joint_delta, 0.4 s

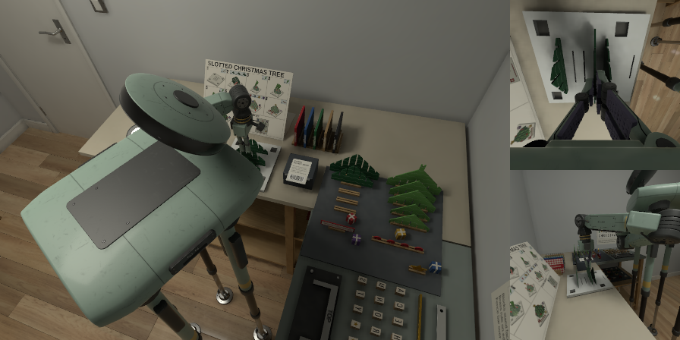R joints -108 104 70 133 64 97 36, 467 197 120, -5 -1 -100, -90 -43 5, 2. Torso joints 606. Base. Camera -105 -533 1097, 41 49 -77, 70 -71 -9

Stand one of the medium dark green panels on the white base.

R504499506498506498500498 B500500500
